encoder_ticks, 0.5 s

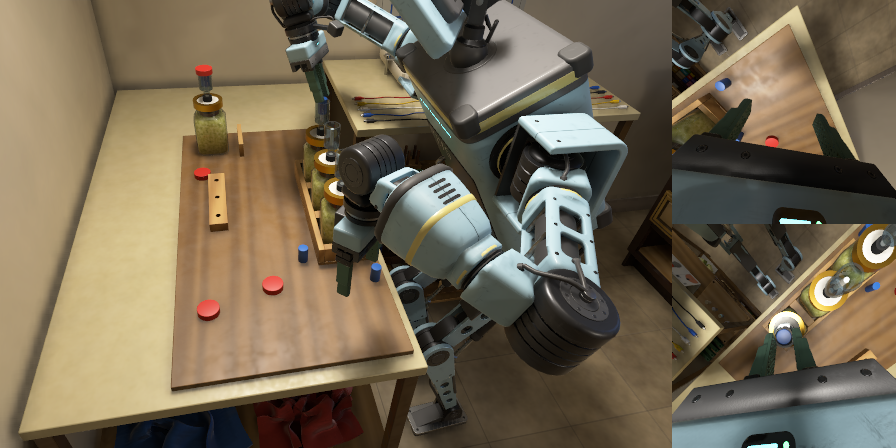R joints 143 46 -87 112 131 -97 103, 380 -161 262, -29 18 -94, 51 86 1, 24. L joints 121 65 -75 127 -81 103 -162, 403 293 161, 0 1 -100, 70 72 1, 86. Torso joints 358. Base. Camera 595 833 735, -20 -74 -64, -97 22 5
3670,2566,1063,3325,3544,946,3222,24,3425,2792,1198,3488,1131,3217,205,86,358,0,0,2048

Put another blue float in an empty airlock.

3682,2559,1071,3301,3553,925,3218,29,3417,2774,1191,3506,1129,3216,256,79,358,0,0,2048
